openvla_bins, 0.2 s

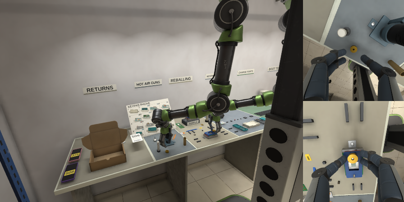R 517 239 1130, 8 96 27, 35 23 -91, 30, tips 0 -25 146, 12 23 147, -12 23 147. L 105 294 953, 7 96 27, 71 -24 66, 34, tips 0 26 146, 12 -25 147, -12 -25 147. Base. Camera 1411, -7 -96 -28

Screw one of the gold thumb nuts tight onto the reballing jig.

129 128 128 125 88 117 42 128 130 128 128 126 128 128 126 128 128 128 128 128 128 128 68 128 128 128 128 128 128 128 128 128 128 128 128
